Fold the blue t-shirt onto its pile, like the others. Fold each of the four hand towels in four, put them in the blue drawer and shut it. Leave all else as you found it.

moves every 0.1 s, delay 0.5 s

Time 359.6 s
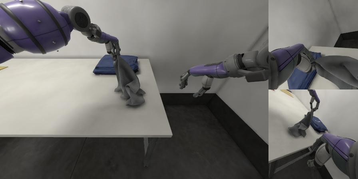C540 R558561321495600507443491582043t515518624i521576626m504576625r488577622e624530244 L475546374512598517444521420000t515456621i521443625m504443624r487447622e413518287 E500540

hold
hold
hold
R500499499m500501500 L500491497502500499500
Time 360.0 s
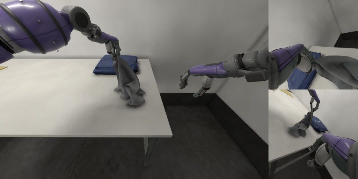C540 R558561321495600507443491582043t515518624i521576626m504576625r488577622e624530244 L475546374512598517444521420000t515456621i521443625m504443624r487447622e413518287 E500540

R501499499501499501500t500499500i500501500 L501481494503500497500
R501499498502498502500 L501477493504500497500
R501499498m500501500r500501500 L501477493504500497500e493491493
R501499498501499501500 L502478493504500497500e493490492
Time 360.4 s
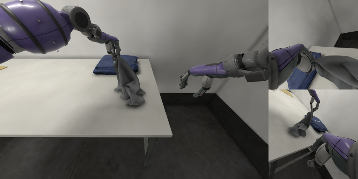C540 R558561321495600507443491582043t515518624i521576626m504576625r488577622e624530244 L475546374512598517444521420000t515456621i521443625m504443624r487447622e413518287 E500540

R501498499502499501500t500499500i500501500 L502478493504500497500
R501498499502499501500 L501478493504500497500
R501498498502498501500 L501477493504500497500
R501500498501498502500 L502477493504500497500
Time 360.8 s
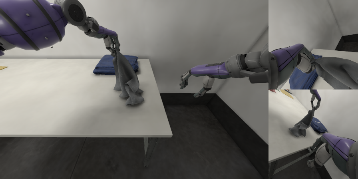C540 R558561320493599509442489580045t515517624i521577626m504577626r488577622e624530242 L476538371515596522445527421000t515456621i521443625m504443624r487447622e410515285 E500540

R501499499501499502500t500499500m500501500r500501500 L502478494504500497500
R501499499501499501500 L501478494504500497500
R500499498501499501500i500501500 L501478493505500497500
R501499498502499501500 L502477492505500496500
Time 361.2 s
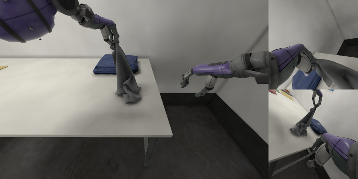C540 R558559320492599511441486579046t515516624i521578626m504577626r488578622e624530240 L477529369519594527446533423000t515456621i521443625m504443624r487447622e408512283 E500540

R501499498502499501500t500499500m500501500r500501500 L502477491505500496500e494492492
R501499498501498501500 L501478492505500496500
R501499499501498502500i500501500 L501477491506500496500
R501499499502499502500 L501478492505500496500
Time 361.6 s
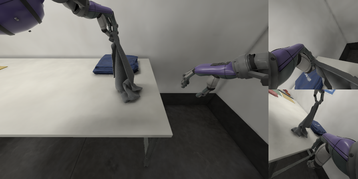C540 R559559319489599513439483578047t515516624i521578626m504578626r488579622e625530238 L477518366523591534448541425000t515456621i521443625m504443625r487447622e406510280 E500540

R501499499502499501500t500499500 L502476492505500496500
R501499498501499501500 L502477491505500497500
R501498499501499501500i500501500m500501500r500501500 L502478491506500497500
R500498498502499501500 L501478492506501496500
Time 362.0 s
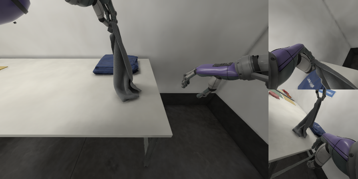C540 R559559319487598515438480576049t515515624i521579626m504579626r488580622e626530236 L478509363529586541451550429000t515456621i521443625m504443625r487447622e403507277 E500540

R501499498502499501500 L501477492505501496500e497494494
R501499499501498502500 L501477491505500496500
R501499499501498502500t501499500m500501500r500501500 L502477491505500496500
R501499499501499501500 L502479492505500496500e499502500
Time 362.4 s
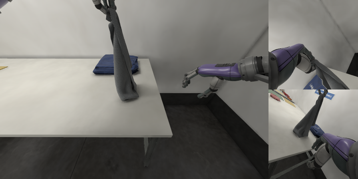C540 R559558318485597517437477574050t514514624i521579626m504579626r488580622e626530234 L479498359533581548454558433000t515456621i521443625m504443625r487447622e402506275 E500540

R501499498502499501500i500501500 L502480492505500497500e500502501
R501499498t500499500 L502482492504500497500
R501499498501499501500r500501500 L502480491504500497500
R501499499501498502500 L501481491504500497500m500505498
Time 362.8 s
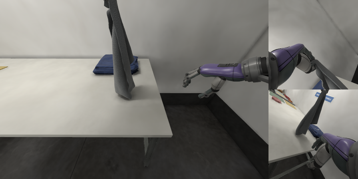C540 R560558318482597519436474572051t515514624i521580626m504580626r487580622e626530232 L480489356538575554457566438000t515456621i521443625m504443625r487447622e400504273 E500540

R501499499502498502500t500499500i500501500m500501500 L501481492505500497500
R501499499 L502481492505500497500e501500501
R501498498501499501500t500499500r500501500 L502482492504500497500
R501498498502499501500 L502482492504500497500e502501503
